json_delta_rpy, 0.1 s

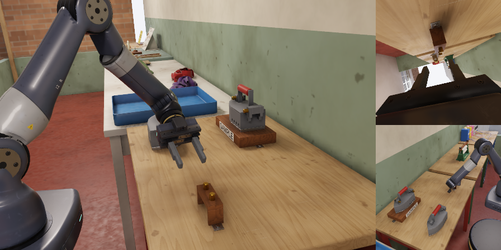R 456 148 113, 29 -84 -47, 95 32 1, 52. Base. Camera 437 -608 471, 2 94 -33, 100 -4 -6

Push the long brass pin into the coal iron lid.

{"arm": {"position": {"x": 4.6, "y": -12.6, "z": -3.2}, "rotation": {"roll": -2.0, "pitch": -0.5, "yaw": 0.1}}}
